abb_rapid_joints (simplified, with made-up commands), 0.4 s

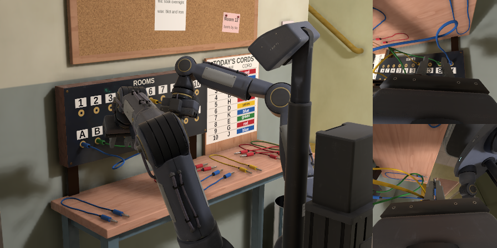R joints -19 27 8 58 5 102 -83, 448 -45 203, -16 42 -89, -93 -37 -1, 5. L joints 2 4 29 91 -23 49 4, 508 116 208, 65 -28 -70, 41 91 2, 33. Torso joints 254. Base. Camera -701 1008 630, 70 -67 -24, -69 -72 0
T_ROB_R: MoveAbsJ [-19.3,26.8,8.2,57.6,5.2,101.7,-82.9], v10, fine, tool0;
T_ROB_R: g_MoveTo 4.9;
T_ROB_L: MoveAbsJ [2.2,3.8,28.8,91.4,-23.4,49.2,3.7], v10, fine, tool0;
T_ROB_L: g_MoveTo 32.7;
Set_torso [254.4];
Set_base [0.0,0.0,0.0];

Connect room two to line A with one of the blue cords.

T_ROB_R: g_MoveTo 0.0;
T_ROB_L: MoveAbsJ [3.6,0.9,30.1,90.1,-7.2,56.8,-18.6], v150, fine, tool0;
